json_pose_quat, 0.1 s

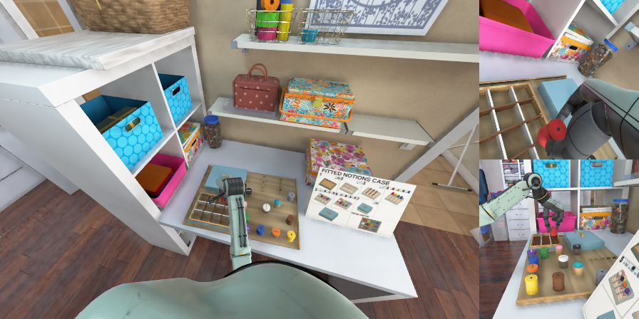R 440 361 129, 0 -1 -100, 57 82 -1, 21, tips 20 27 148, 20 80 150, 8 54 76, -13 52 67. Base. Head 33 46. Camera 98 43 878, 59 37 -72, 54 -84 0
{"arm": {"position": [0.440, 0.361, 0.129], "rotation": [0.000, 0.301, 0.954, -0.005], "gripper": 0.021, "thumb": [0.020, 0.027, 0.148], "index": [0.020, 0.080, 0.150], "middle": [0.008, 0.054, 0.076], "ring": [-0.013, 0.052, 0.067]}, "base": [0.000, 0.000, 0.000], "head": [0.568, 0.801]}

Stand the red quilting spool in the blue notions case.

{"arm": {"position": [0.425, 0.411, 0.129], "rotation": [0.000, 0.293, 0.956, 0.001], "gripper": 0.005, "thumb": [0.020, 0.037, 0.147], "index": [0.021, 0.072, 0.147], "middle": [0.008, 0.053, 0.076], "ring": [-0.013, 0.051, 0.068]}}
